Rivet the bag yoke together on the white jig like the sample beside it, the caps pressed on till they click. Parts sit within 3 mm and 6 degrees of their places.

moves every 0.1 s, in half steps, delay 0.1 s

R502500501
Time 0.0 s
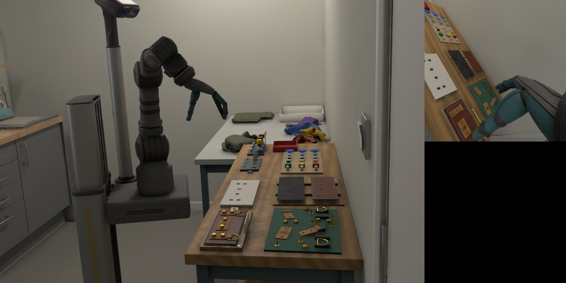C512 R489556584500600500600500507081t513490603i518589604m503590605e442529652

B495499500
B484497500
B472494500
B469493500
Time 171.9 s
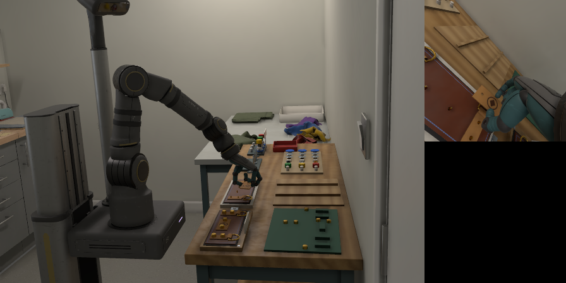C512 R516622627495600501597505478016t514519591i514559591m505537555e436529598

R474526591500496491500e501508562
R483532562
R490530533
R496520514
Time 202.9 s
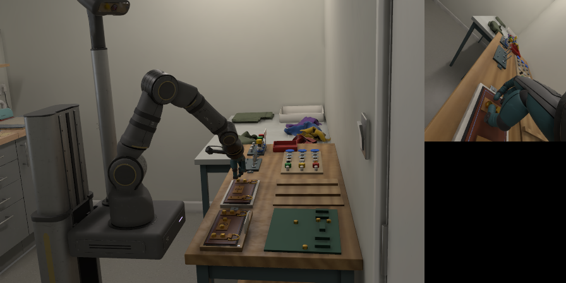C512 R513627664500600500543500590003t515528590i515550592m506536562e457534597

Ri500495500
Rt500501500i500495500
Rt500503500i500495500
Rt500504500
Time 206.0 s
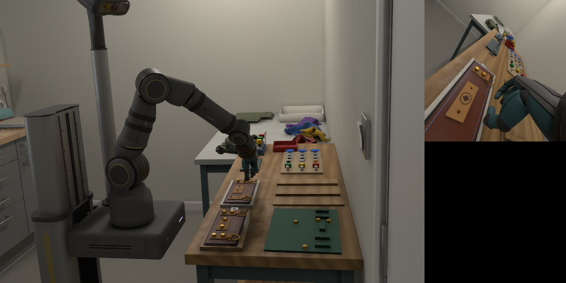C512 R524622635500600500543500590010t515524591i514555592m505537562e453533588

R549500367
R548500366
R548500366
R548500366
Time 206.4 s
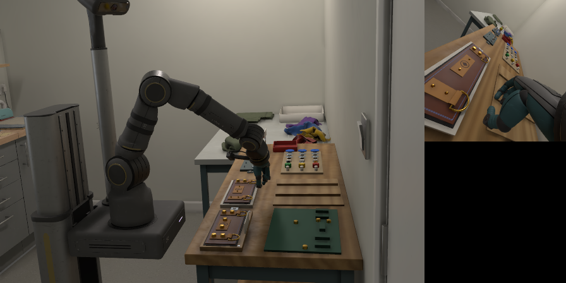C512 R531622617500600500543500590010t515524591i514555592m505537562e455534584

R549500367
R550502365
R549502367
R549502367
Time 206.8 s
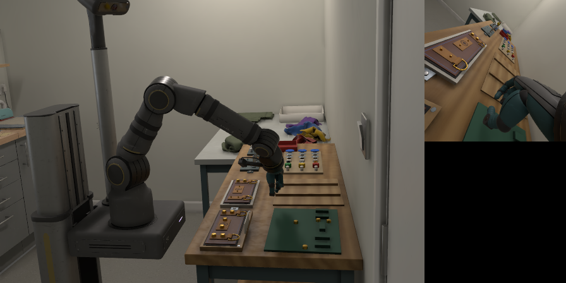C512 R540622593500600500543500590010t515524591i514555592m505537562e462539575

R546508374
R542518383
R533528407
R523534436
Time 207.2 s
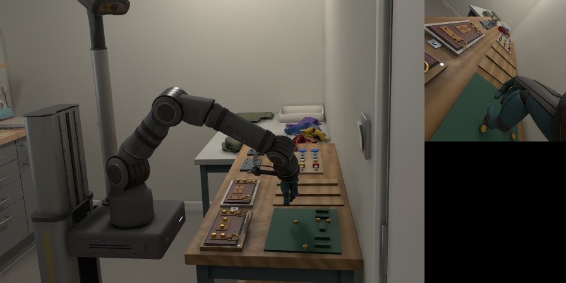C512 R547624574500600500543500590010t515523591i514555592m505537562e468547567

R512532464
hold
hold
R501502498
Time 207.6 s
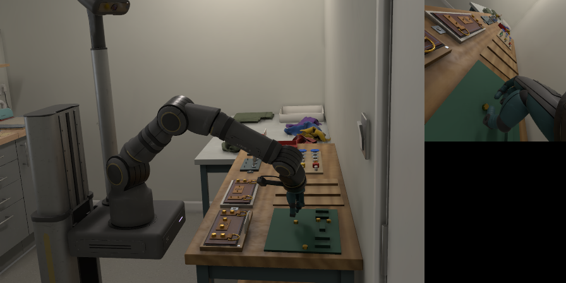C512 R548628570500600500543500590010t515523591i514555592m505537562e470551565

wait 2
R502510501
R502520501
R503530499
R503530499
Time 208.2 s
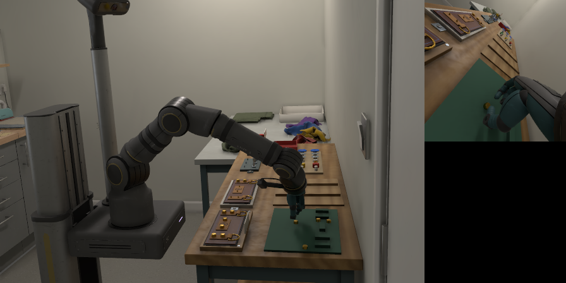C512 R549630570500600500543500590010t515523591i514555592m505537562e471552564

R501526498
R500520500
R500512500
hold
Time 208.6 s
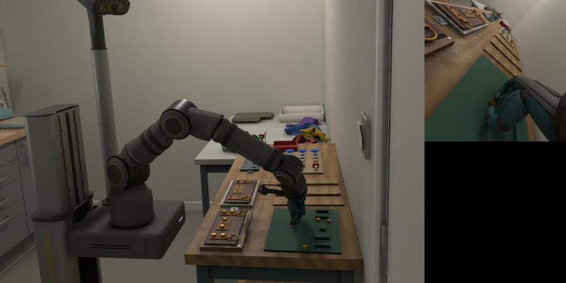C512 R549634570500600500543500590010t515523591i514555592m505537562e472553563

hold
Rt500503500i500497500
Rt500505500i500495500
Ri501495500
Ri501495500
